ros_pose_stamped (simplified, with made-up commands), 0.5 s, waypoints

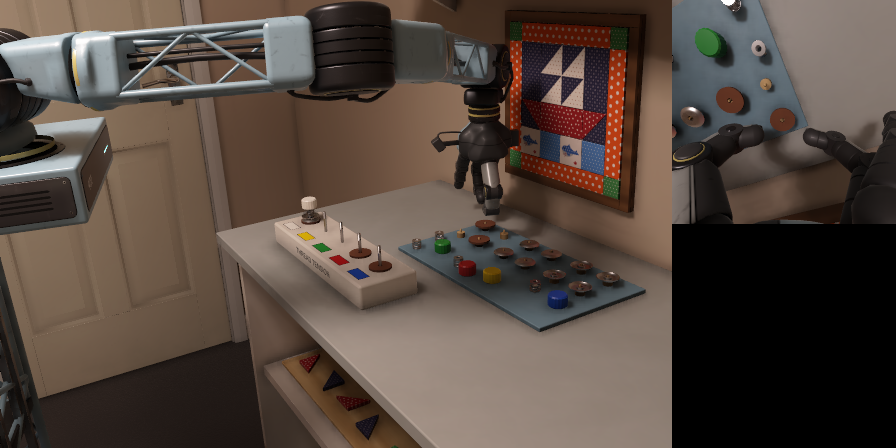R 864 202 57, 0 0 -100, 18 98 0, 47, tips 0 -37 158, 30 124 157, 0 34 160, -30 124 157. Base. Camera 351 -1066 541, 15 93 -35, 98 -19 -8
pose: {position: {x: 0.8643, y: 0.2018, z: 0.0565}, orientation: {x: -0.092, y: -0.996, z: -0.002, w: 0.000}}
gripper: {position: 0.0471}
thumb: {thumb_x: 0.0000, thumb_y: -0.0365, thumb_z: 0.1579}
index: {index_x: 0.0303, index_y: 0.1243, index_z: 0.1568}
middle: {middle_x: 0.0000, middle_y: 0.0339, middle_z: 0.1599}
ring: {ring_x: -0.0303, ring_y: 0.1243, ring_z: 0.1568}
base: {forward: 0.0000, left: 0.0000, turn_left: 0.000}

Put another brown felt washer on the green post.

pose: {position: {x: 0.8643, y: 0.2016, z: 0.0214}, orientation: {x: -0.092, y: -0.996, z: -0.002, w: 0.000}}
gripper: {position: 0.0473}
thumb: {thumb_x: 0.0000, thumb_y: -0.0366, thumb_z: 0.1581}
index: {index_x: 0.0303, index_y: 0.1241, index_z: 0.1570}
middle: {middle_x: 0.0000, middle_y: 0.0335, middle_z: 0.1603}
ring: {ring_x: -0.0303, ring_y: 0.1241, ring_z: 0.1570}
base: {forward: -0.0001, left: 0.0000, turn_left: 0.000}
